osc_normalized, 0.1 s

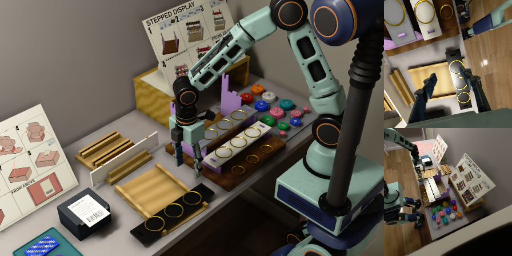R 354 275 137, -1 -1 -100, -100 2 1, 70. Base. Camera -510 1113 1206, 56 -56 -61, -71 -70 -1

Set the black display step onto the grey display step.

[-0.043, 0.122, -0.051, 0.000, 0.000, 0.000, -0.01, 0.000, 0.000, 0.000]
